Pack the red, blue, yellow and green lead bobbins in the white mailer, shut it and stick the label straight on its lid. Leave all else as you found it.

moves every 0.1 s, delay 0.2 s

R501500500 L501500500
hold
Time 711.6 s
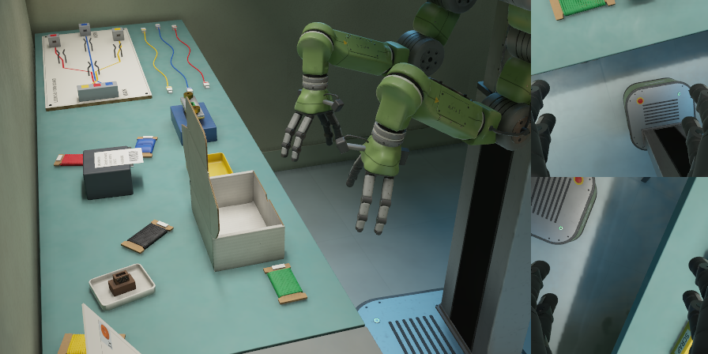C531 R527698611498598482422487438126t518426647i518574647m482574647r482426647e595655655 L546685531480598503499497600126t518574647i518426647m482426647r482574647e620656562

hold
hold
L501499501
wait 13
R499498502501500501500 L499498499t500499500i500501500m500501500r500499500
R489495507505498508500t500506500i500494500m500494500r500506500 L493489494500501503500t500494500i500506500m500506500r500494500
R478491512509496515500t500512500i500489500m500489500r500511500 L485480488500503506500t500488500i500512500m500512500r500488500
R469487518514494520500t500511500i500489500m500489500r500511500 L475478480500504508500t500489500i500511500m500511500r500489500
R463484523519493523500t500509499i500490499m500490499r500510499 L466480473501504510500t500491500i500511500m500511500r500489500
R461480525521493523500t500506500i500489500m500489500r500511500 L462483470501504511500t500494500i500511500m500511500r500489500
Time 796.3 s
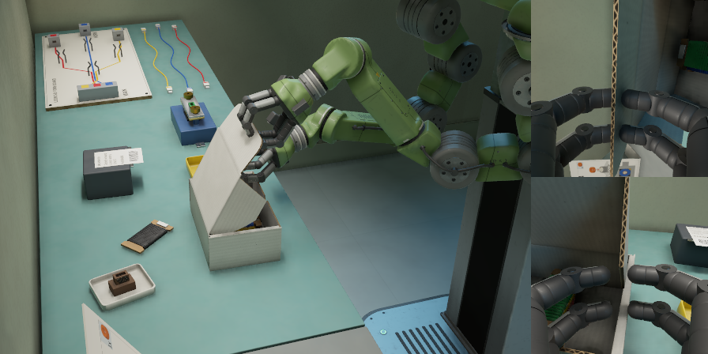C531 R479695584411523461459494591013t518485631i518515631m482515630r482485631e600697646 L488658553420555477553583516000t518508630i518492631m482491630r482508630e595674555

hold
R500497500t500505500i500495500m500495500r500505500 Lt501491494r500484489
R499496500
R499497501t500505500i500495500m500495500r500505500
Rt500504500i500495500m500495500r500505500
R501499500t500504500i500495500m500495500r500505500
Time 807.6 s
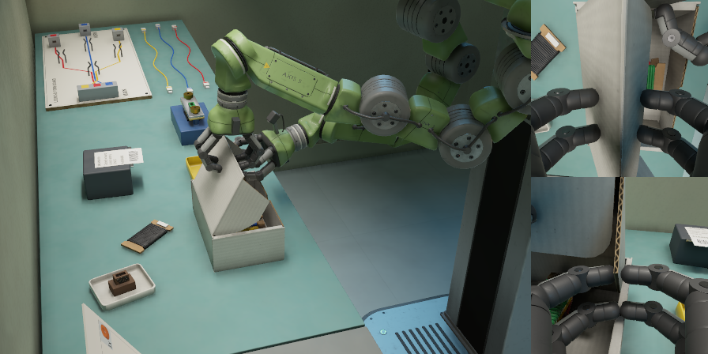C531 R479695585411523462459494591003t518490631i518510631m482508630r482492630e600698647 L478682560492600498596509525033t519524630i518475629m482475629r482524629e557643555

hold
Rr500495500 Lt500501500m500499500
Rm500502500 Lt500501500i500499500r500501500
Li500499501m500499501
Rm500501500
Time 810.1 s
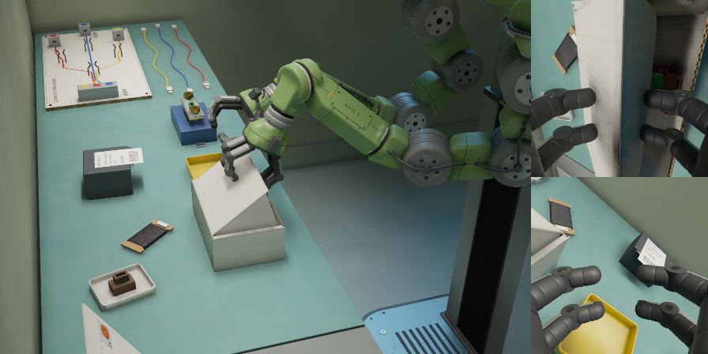C531 R466685607415542469448440561028t518478631i518522631m482522631r482478630e587692642 L485692562449585487582552522038t519527630i518473629m482473630r482527630e583676557

R459501506518494502500 L504503501503500490500r500499499
R460501505518494502500 L503499500504500487500t500499500i500502500r500497498
R461501505518494503500 L503499500504500486500t500498499i500504499m500504499r500496498
R462502506518494503500 L503498500504500485500t500496499i500506499m500506498r500494498
R464505505518494502500 L504498500503500485500i500506498m500507498
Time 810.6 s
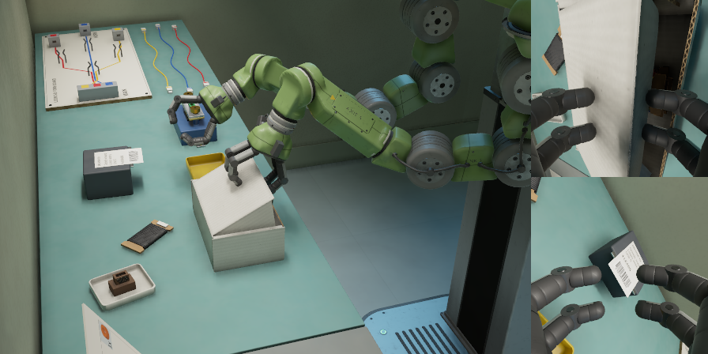C531 R443685610416548474446422530028t518478631i518522631m482522631r482478630e565687638 L487694563455589489586546523042t519529631i518471630m482471631r482529631e582674557

R469509504517495502500 L504499501503500486500
R475513503515495502500 L504500500504500486500
R483518502512496502500 L505502500504500486500i500505499m500505499
R491520500508497501500 L505504500504500487500
R497513499504498501500 L506510501503500489500t500497498r500494497
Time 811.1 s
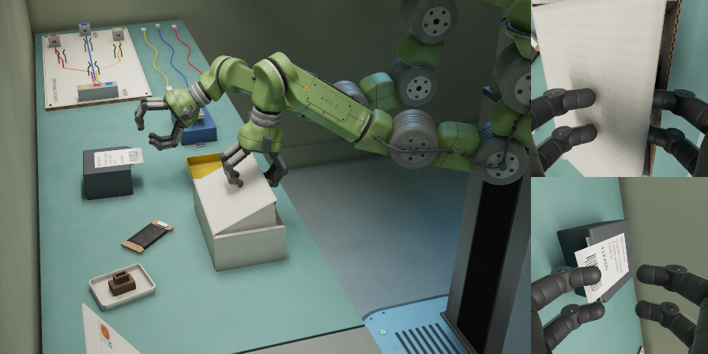C531 R424690613417552480447415497028t518478631i518522631m482522631r482478630e549681637 L489694563480598495595521525039t519528631i518473629m482472630r482528631e573662556

L507515501502500492500i500504500r500494497
R502500500501500500500e499499500 L507520501501500495500i500504501m500504501r500494497e496509499
Re498502499 L507523501501500496500t500495497r500492496e497508500
L506520501t500494497m500505503r500491496
Lt500492495i500504504r500488494
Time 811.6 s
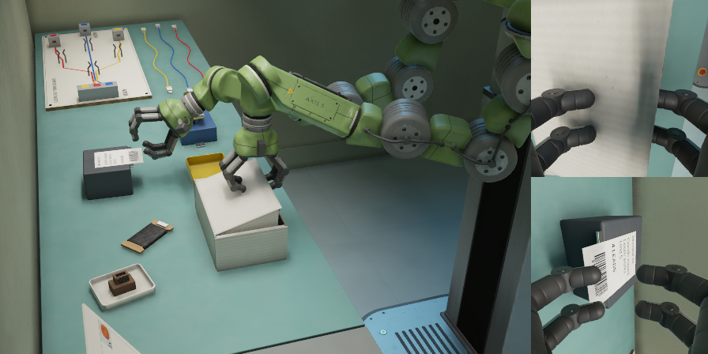C531 R421695614417553482448415489028t518478631i518522631m482522631r482478630e547681636 L491697564494600498596507526041t519529632i518473627m482472627r482529632e569657556

L503510500t500490494i500505503m500506504r500486492
Li500506503r500485491
Lt500489493m500507504r500484491
L503508500i500507503
L502500500501500497500t500493496i500508502m500508502r500489494
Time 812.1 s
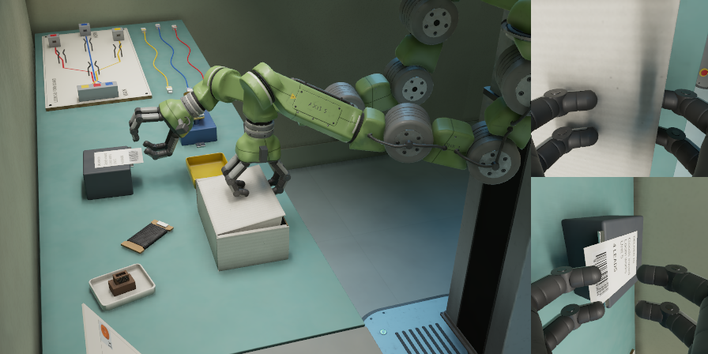C531 R421695614417553482448415488028t518478631i518522631m482522631r482478630e547682636 L492700564493600498596507526038t519529632i518474625m482474625r482529632e570659556

L502490501501500499500t500495497i500505503m500506503r500492496
L502490501501500499500t500496498i500503503m500504503r500495497
Re499498500 Lt500498499m500502502r500496498e494498500
L501500500i500501501r500497498
Lt499499499i500501501m500502501r500497498
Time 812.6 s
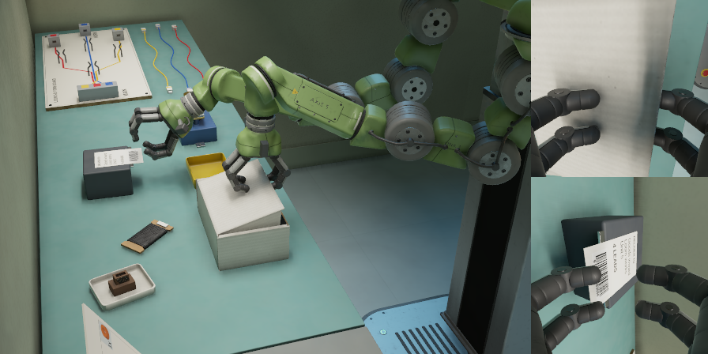C531 R421695614417553482448415488028t518478631i518522631m482522631r482478630e547682636 L492697564491600498596509526035t519526631i518476628m482475628r482526631e571658556

Li500500502m500501502r500497499
Lt500498499r500497499
Li500499502m500500502
L501502500
Lr500497498
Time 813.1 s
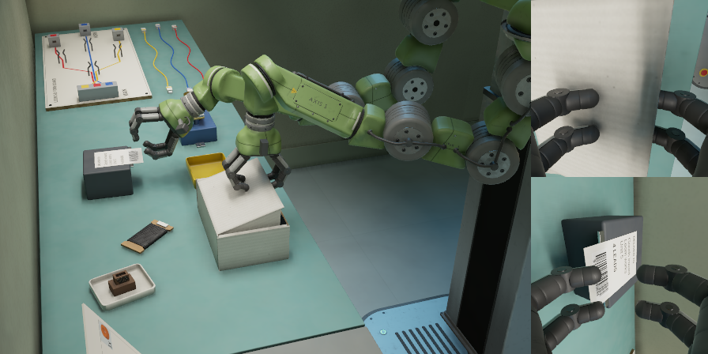C531 R421695614417553482448415488028t518478631i518522631m482522631r482478630e547682636 L492696564492600498596508526038t518529632i518475628m482474628r482529632e570658556

hold
hold
Lt500495498i500502501m500503501r500493497
Lt500492496i500506499m500507499r500488495
Lt500488495i500511497m500512497r500482492
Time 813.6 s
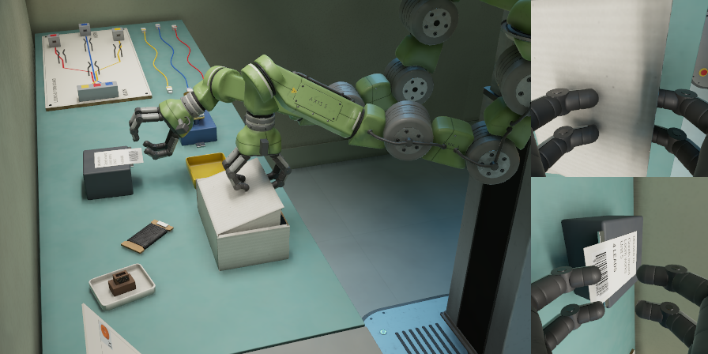C531 R421695614417553482448415488028t518478631i518522631m482522631r482478630e547682636 L492696564492600498596508526039t519530632i518475628m482474629r482530632e570658556

L501500500i500512497
L501498500t500493497i500507499m500508499r500489495
L501496500t500498499i500500502m500502502r500495498
L501494500t500500499i500498503m500499503r500498499
L501494500t500501499i500497503m500498502r500499499
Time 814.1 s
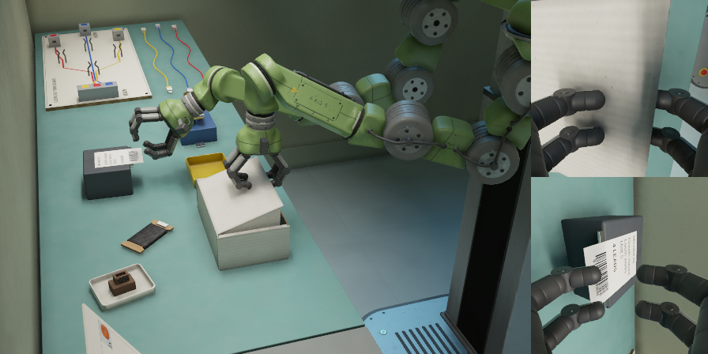C531 R421695614417553482448415488028t518478631i518522631m482522631r482478630e547682636 L492695564492600498596508525027t519524630i518481626m482479626r482523630e570657556

L501495500500500499500i500497502m500498502r500499499
L501496500i500497502r500499499
L500497500t499500500m500499501
Li500498502m500499501r500499499
hold
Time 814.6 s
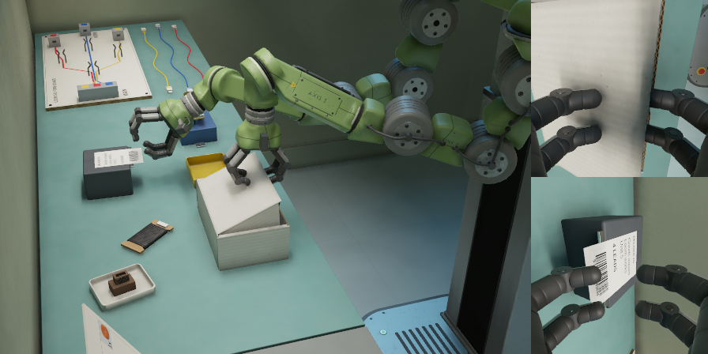C531 R421695614417553482448415488028t518478631i518522631m482522631r482478630e547682636 L492693564493600498596507525033t519527631i518477628m482476629r482527631e569655556

Li500498501m500499501
hold
hold
Li500499501
Lr500498499
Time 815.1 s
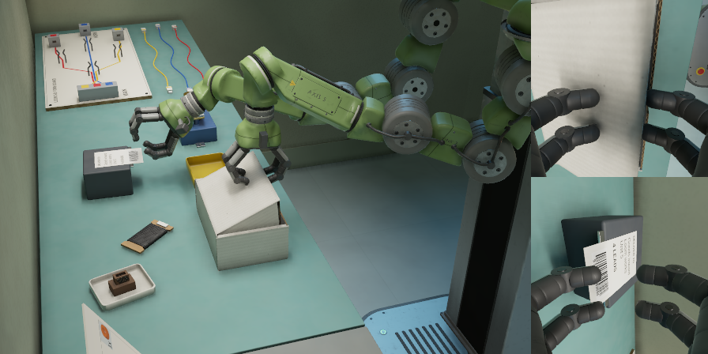C531 R421695614417553482448415488028t518478631i518522631m482522631r482478630e547682636 L492692565493600498596507526036t518528631i518475629m482474629r482528631e569654556

L503500500t500499500r500499500
L505499500t500501500i500499500r500501500
L506498501t500502500m500499500
L506497501t500503500i500499499m500499499r500503500
L506497501t500503500i500497500m500498500r500503500
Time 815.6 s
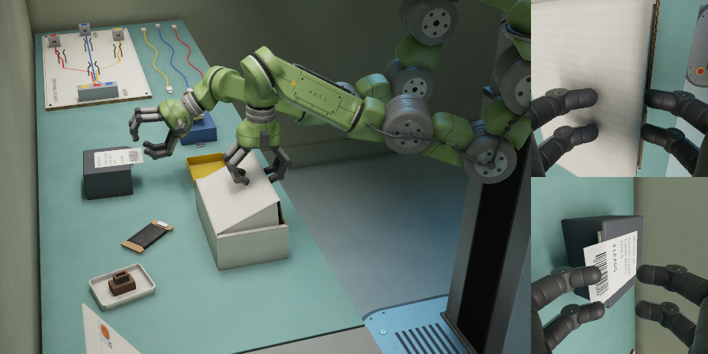C531 R421696614417553482448415488028t518478631i518522631m482522631r482478630e547682636 L493692565493600498596507526038t518528631i518474630m482473630r482528631e570654556

L505497500t500506503i500492505m500493505r500507504
L504497500t500507506i500491508m500491507r500507506
L503498500m500493506
Li500496503e501496500
Re500499500
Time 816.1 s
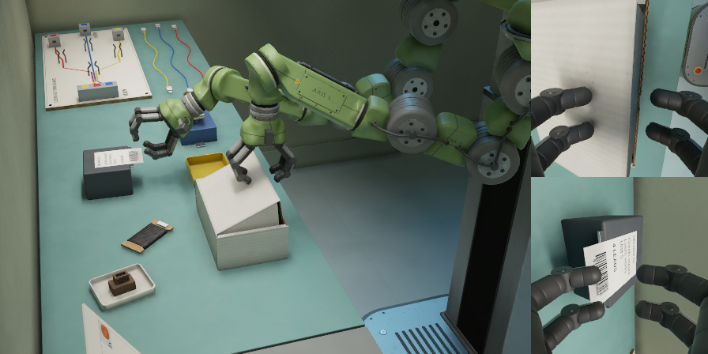C531 R421695614417553482448415488028t518478631i518522631m482522631r482478630e547682636 L495691565493600498596507526052t518535634i518467634m482467634r482535635e571654556

Li500499501
hold
hold
L502501500
L503503500
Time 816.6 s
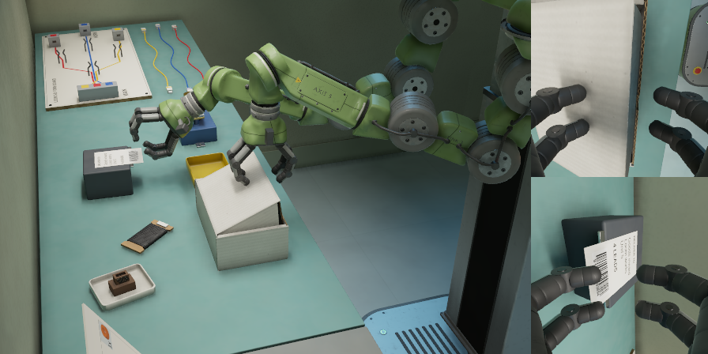C531 R421695614417553482448415488028t518478631i518522631m482522631r482478630e547682636 L495691565493600498596507526058t518537637i518463637m482463637r482537637e572653556

L504506500
L504508501
L504509501500500499500i500501500
L504510500
L504510500
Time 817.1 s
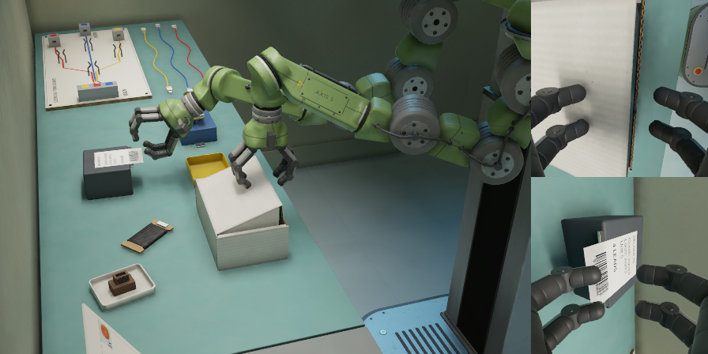C531 R421695614417553482448415488028t518478631i518522631m482522631r482478630e547682636 L496693566493600498596507526059t518537637i518462637m482463637r482537637e573654556

L503509500500499499500
L503509500
L503508500i500501500
L502507500
L502507500501500499500
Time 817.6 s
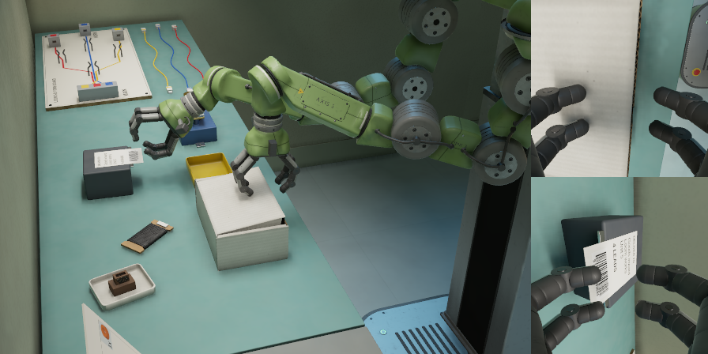C531 R421695614417553482448415488028t518478631i518522631m482522631r482478630e547682636 L497698566494600498596506526059t518537637i518463637m482463637r482537637e574657556

L502506500i500502500
L501505500
hold
hold
Lm500501501
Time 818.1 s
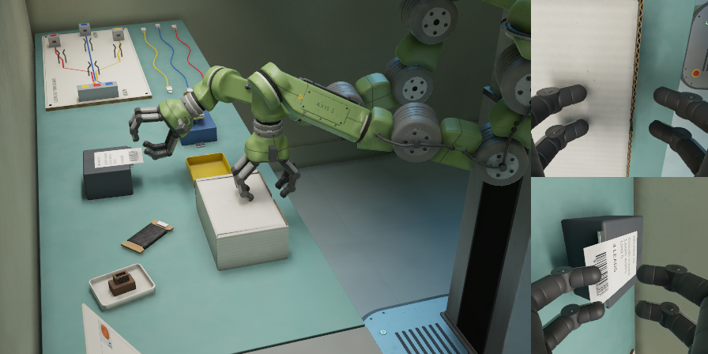C531 R421695614417553482448415488028t518478631i518522631m482522631r482478630e547682636 L497701566495600499596505527058t518537637i518463637m482463637r482537637e574659556

hold
R501500500 L501499499
R500506501 L501491499i500499500
R500512502 L501482499
R500515502 L501479500
R500513501 L502481500m500500499
R500511500 L502488500
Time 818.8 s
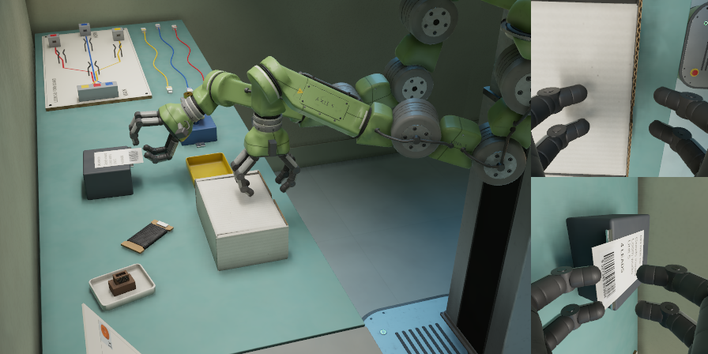C531 R421699614417553482448415488028t518478631i518522631m482522631r482478630e547682636 L497696566495600499596505527058t518537637i518464637m482464638r482537637e574656556

R499509499 L501495499
R496506498
R495503498
R497500499
hold
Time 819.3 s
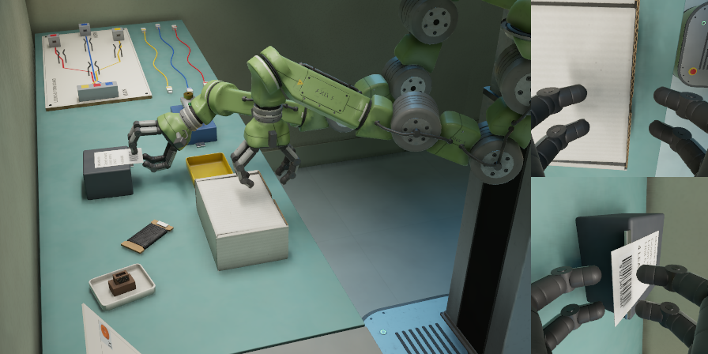C531 R419705614417553482448415488028t518478631i518522631m482522631r482478630e547684636 L497692566495600499596505527058t518537637i518463637m482464637r482537637e573653556

hold
hold
hold
Rt500503500i500498500m500498500r500502500 L499492499502496499500t500501502i500497503m500497503r500502503
Rt500506500i500495500m500495500r500505500 L497486497505491498500t500504508i500494509m500493509r500506508
Ri500495500m500495500 L494485495507487498500i500495507r500505507e489485493
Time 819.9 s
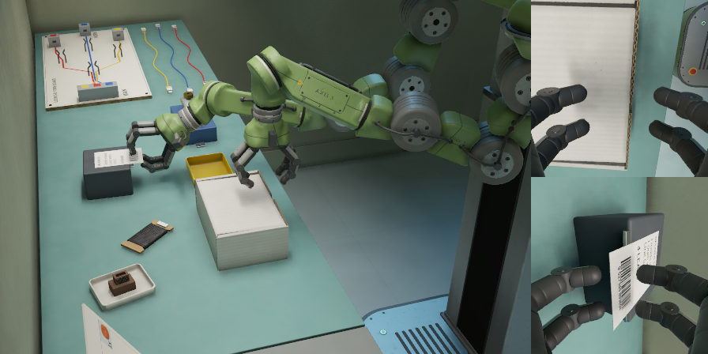C531 R418705614417553482448415488028t518478631i518522631m482522631r482478630e546683636 L497692566496600499596504527058t518537637i518463637m482463637r482537638e573653556

Ri500495500m500495500r500505500 L492487494508485497500m500497504e485490492
Rt500502500i500495500m500495500r500505500 L490489494509485497500i500500501e483492491
Rt500502500i500495500m500495500r500505500 L489491493509484497500m500501500e484493490
Rt500503500i500495500m500495500r500505500 L490492493508484497500t501502500e485494489
Rt500504500i500495500m500495500r500505500 L490493493509484497500e486496489
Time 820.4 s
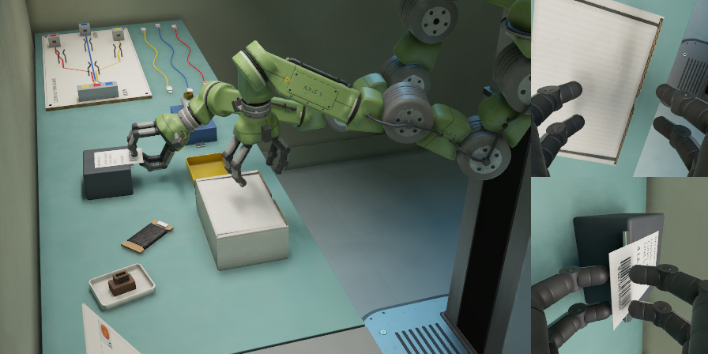C531 R418705614417553482448415488015t518484631i518515631m482515631r482485630e546683636 L492685564500599513586494551068t518541645i518457645m482457645r482543645e567646552

R501498500t500504500i500495500m500495500r500505500 L490494493509484497500t500501500e487497489
R501496500t500504500i500495500m500495500r500505500 L490494493509484497500e488497489
R502488500t500504500i500495500m500499500r500505500 L490494494509485497500e489499489
R503480500t500504500i500500499r500499500 L490494494509485497500e489501489
R506471500499500501500t500505499i500501499r500498499 L490494494508484497500e491501489
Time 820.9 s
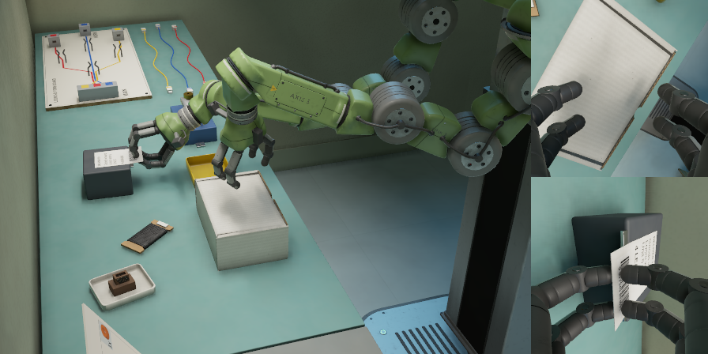C531 R418704614417553482448415488003t518490631i518508631m482508631r482491631e546683636 L486682561500596529566478572070t518543645i518457645m482457645r482543645e561643547

R510464501t500500499i500498499m500498499r500502499e501496500 L490494494508484497500
R515457500500499502500t500503496i500493497m500494497r500508497 L491494493509484497500
R520456497t500504496i500488494m500489494r500512494 L492494494509484498500e495503489
R528462487501498502500t500507495i500488493m500488492r500512493 L491493494508484498500e494504490
R535472477502497502500 L490494494508485497500
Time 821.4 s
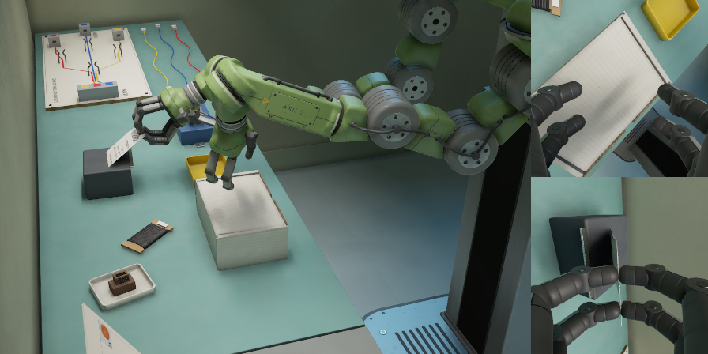C531 R423686614416551481450414489000t518492630i518506630m482507630r482494630e547681637 L479679558496590544541462583070t518543645i518457645m482457645r482543645e557642541

R539482471502496501500i500490494 L490494493509485497500
R541489469502496501500m500489493 L490495493509484497500
R545496471502496501500 L491496494509484497500e499505492
R548500474503496501500 L491496495508484497500
R549503479503497500500t500506496 L492497496508485497500
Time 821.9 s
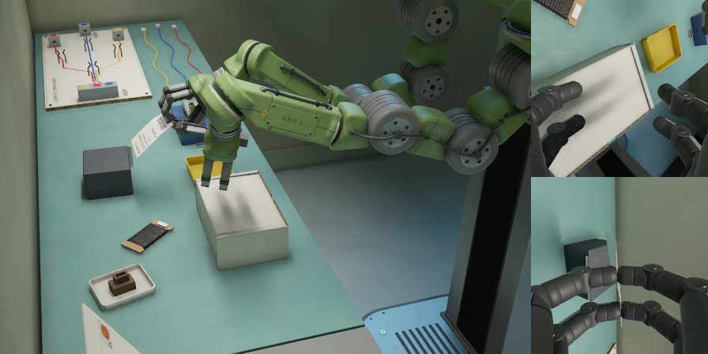C531 R443674601416549478454413483000t518493630i518505629m482507630r482495630e558682634 L473676555486582555513446583070t518543645i518457645m482457645r482543645e555643536

R551505482502497500500 L493498496507486498500
R552507485 L496501497506489498500
R552508485501499500500 L498503498505492499500
R550509482501499500500 L499502499503495500500
R546508477500500500500
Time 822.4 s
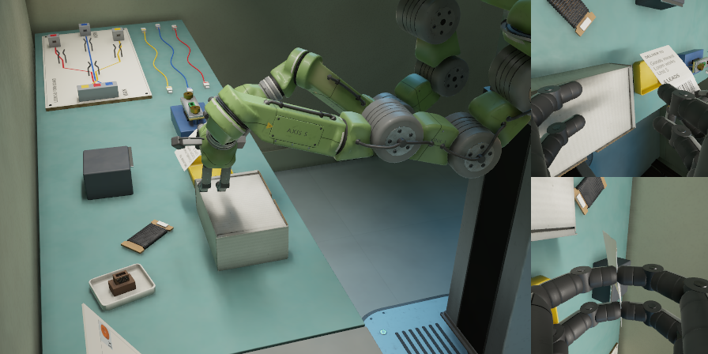C531 R470676591416549476455413478000t518493630i518505629m482507630r482495630e577689635 L469675553476576561490436576070t518543645i518457645m482457645r482543645e557645533

R536506466498501500500e512501503 Le497506500
R524504457497502500500
R511502453496503500500
R501501454495503500500 L501500500
R496502463496502500500
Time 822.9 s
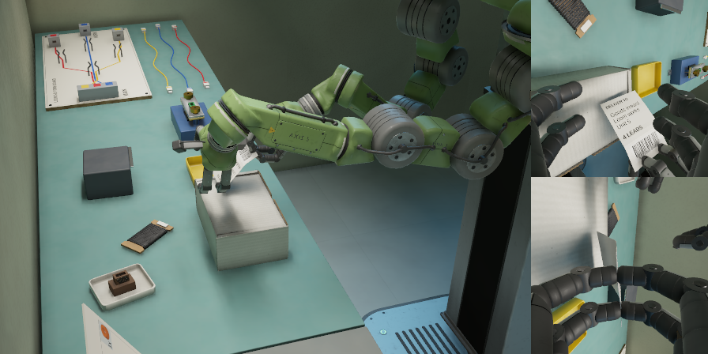C531 R488680574416548477455413481000t518493630i518505629m482507630r482495630e587691636 L468676553474575562487434574070t518543645i518457645m482457645r482543645e557648532

R496504473497501500500
R498503486498501500500
Rt500506498m500488493r500511493
hold
hold
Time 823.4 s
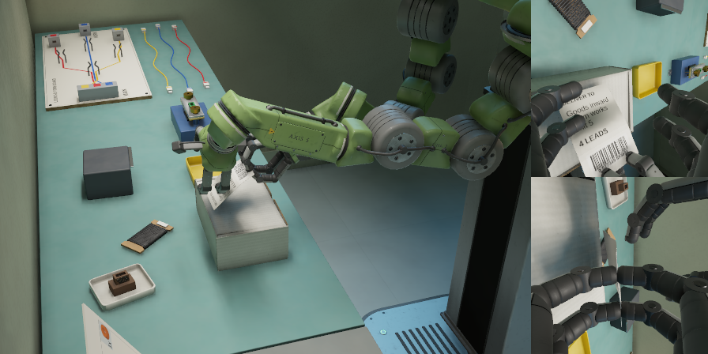C531 R486681559415547478455412488000t518493630i518505629m482507630r482495630e582689626 L468676553475575562488434574070t518543645i518457645m482457645r482543645e557648532

hold
hold
R501509502500500499500 L500504511
R501517503501501497500 L498509522
R501517503502501493500 L498513523
R501512502502500491500 L500516517
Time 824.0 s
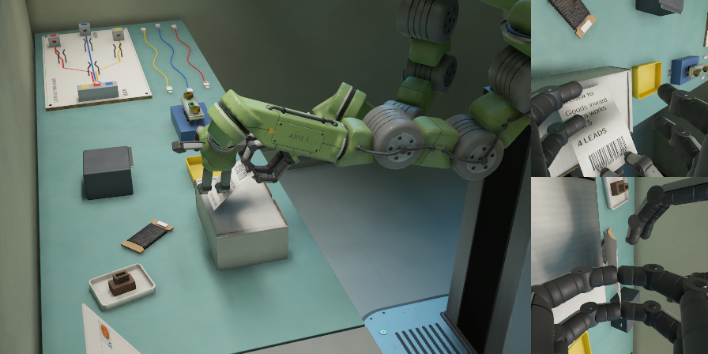C531 R486683559415548477454412488000t518493630i518505630m482507630r482495630e582689627 L468677554475575562488434574070t518543645i518457645m482457645r482543645e557649533

R501509501502500491500 L502518510
R502507500502500492500 L503518504
R502503500501500495500 L504516501500500500500
L504515500
L503513500
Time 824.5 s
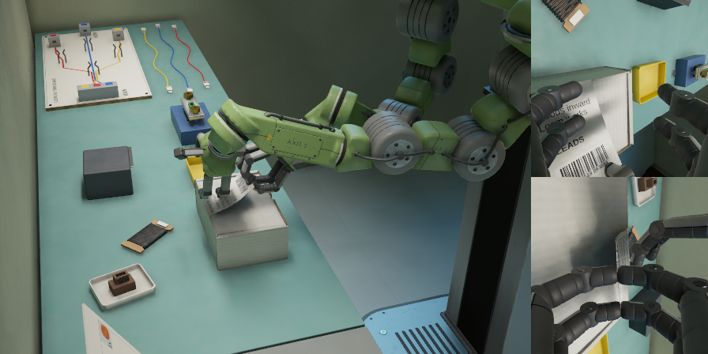C531 R487690560423560480442420485000t518493630i518505630m482507630r482495630e580688625 L468686562475575561488434575070t518543645i518457645m482457645r482543645e558655537

L502511501
L501506501
Lm500497501
hold
Lm500494501
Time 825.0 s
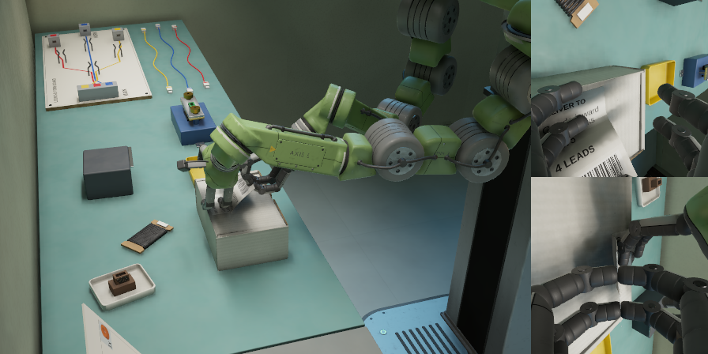C531 R487690560424561480441421485000t518493630i518505630m482506630r482494630e579687625 L469692562475575561488435575070t518543645i518457645m482461644r482543645e559658537

Rt500504498i500492495m500491494r500509494 Lm500493501
Rt500501499i500497498m500497498r500503498 Lm500492501
Rt500499500i500501500m500501500r500499500
Rt500499500 Lm500491501
Rt500498500i500502500m500502500r500498500 Lm500490501
Rt500497500i500503500m500503500r500497500
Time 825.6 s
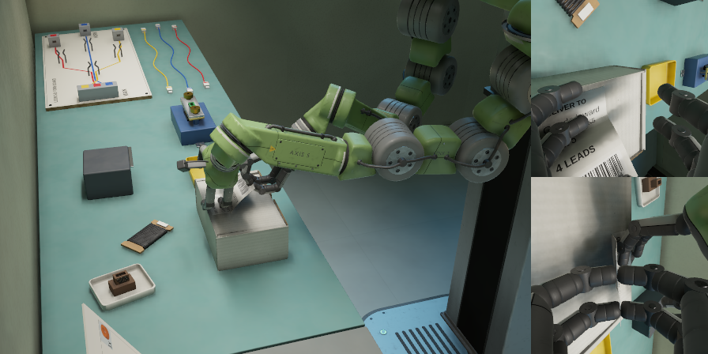C531 R487690560423561480441421485000t518492631i518506630m482507630r482494630e579687625 L469692562475575561487435575070t518543645i518457645m482461645r482543645e559658537

Rt500494500i500507500m500506500r500493500 Lm500489501
Rt500487500i500512500m500511500r500486500 Lm500488501
Rt500481501i500516501m500515501r500480500
Rt500476499i500518501m500517501r500475499 Lm500487501
Rt500475503i500519506m500518506r500471504
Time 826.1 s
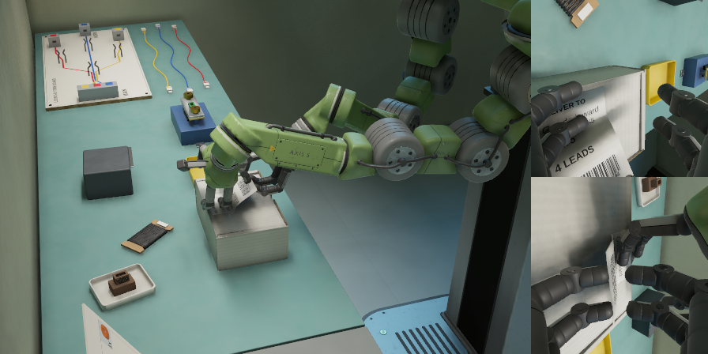C531 R487690560423561480441421485017t518482631i518515630m482516630r482483630e579687625 L469692562475575561487435575070t518543645i518457645m482460645r482543645e559658537

Rt500475510i500518513m500515511r500469511 Lm500486501
Rt500474513i500518514m500518514r500470513
Rt500486511r500490511 Lm500486501
Rt500497507r500498507
Rt500501504i500491499m500491499r500508504
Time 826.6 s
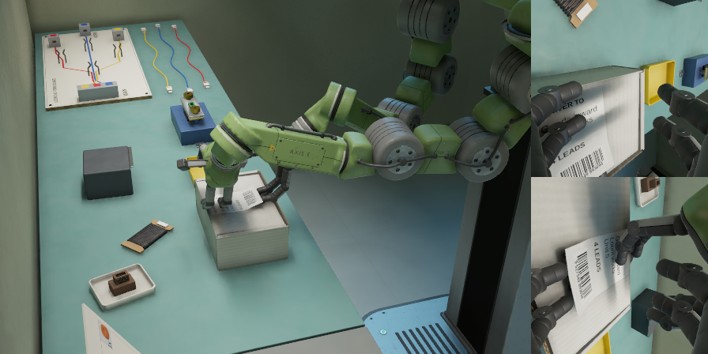C531 R487689560423561480441421485085t518443642i518544645m482543644r482444643e579687625 L469691562475575561488435575070t518543645i518457645m482458645r482543645e559658537

Rt500506504i500470494m500470493r500531498
Rt500520502i500455486m500455485r500550489 Lm500487500
Rt500523500i500460484m500460484r500551485
Rt500508500i500484493m500485493r500533488
R499500501501500501500t500503495i500490484m500491485r500521473 Lm500486500
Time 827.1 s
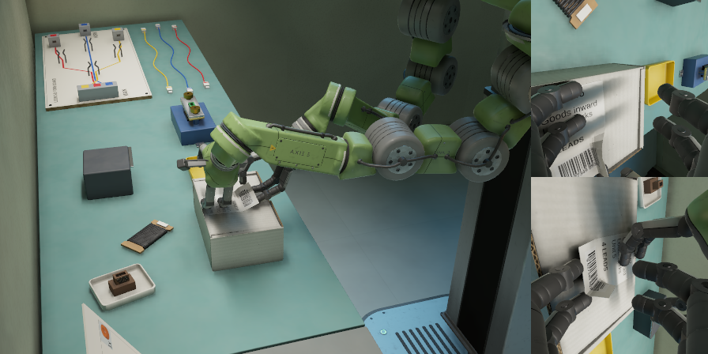C531 R488690560424562479440422485029t518467648i518512638m482512637r482471646e579687624 L468691562474575561488435575070t518543645i518457645m482458646r482543645e559658537

Rt500499491i500495491m500495491r500514479 Lm500485500
Rt500496488i500499496m500498496r500508486
Rt500493490i500505505m500502504r500504495
Rt500493493i500508505m500504504r500501498 Lm500485499
Ri500506504m500503503r500500501
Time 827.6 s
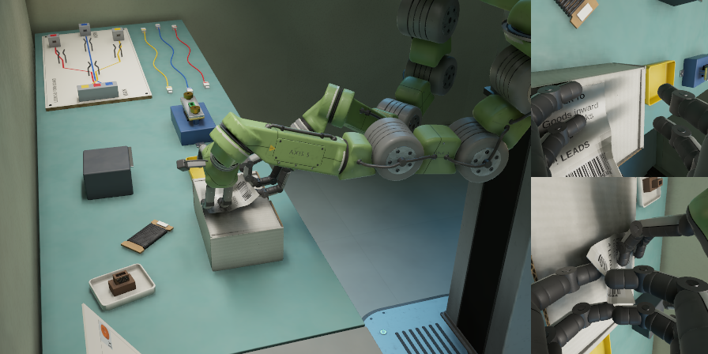C531 R486691560424562480440421484005t518477636i518497624m482501625r482488629e579687625 L468691562475575561487435575070t518543645i518457645m482458645r482543645e559658537

Rt500497498i500504502r500499501 Lm500485500
Rt500498504i500533515m500533515r500476513 Lm500485500
Rt500501500i500525502m500524502r500480501
Rt500497500i500524500m500524500r500475499
Rt500493505i500516503m500516503r500474502
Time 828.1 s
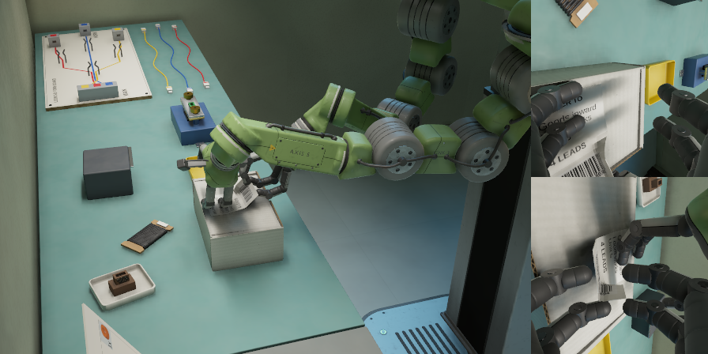C531 R487690560424561480441421484033t518469634i518518638m482519638r482478636e579687625 L469691562475575561487435575070t518543645i518457645m482457645r482543645e559658537

Rt501484514i500513511m500514511r500472510
Rt501488513i500514511m500512510r500468510 Lm500485500
Rt501498508m500508506r500473506
Rt500506503
Rt499510500r500486500
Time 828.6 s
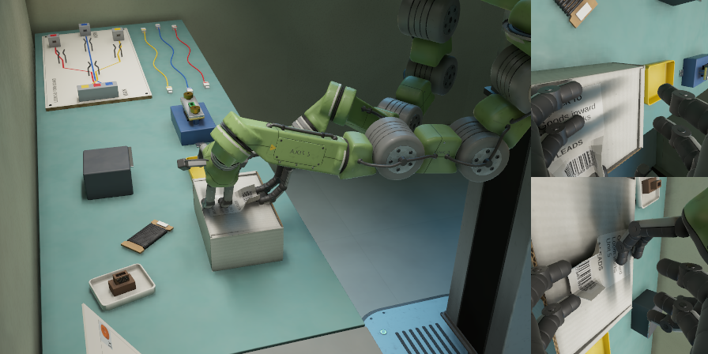C531 R487689560424562479440421484081t519448646i518545645m482544645r482449645e579687625 L469691562475575561488435575070t518543645i518457645m482457645r482543645e559658537

R500505501t499508498r500489500
R501504501t499501498r500490499
R503502502t500496500r500491499
R505500502r500491499 Lm500486501
R506499502r500492498
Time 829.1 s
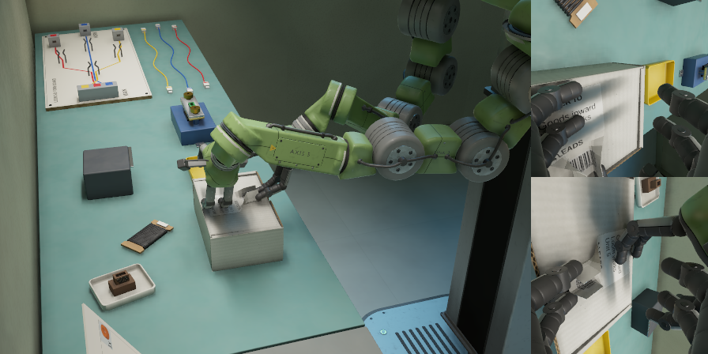C531 R488689560424562480440421484074t518457646i518547646m482547647r482448648e579686624 L469691562475575561487435575070t518543645i518457645m482457645r482543645e559658537

R508499502t500496500r500493498 Lm500485501
Rr500495498
R502500501t500499500r500498499 L501504501
Rr500501499 Lm500485500
Rr500502499
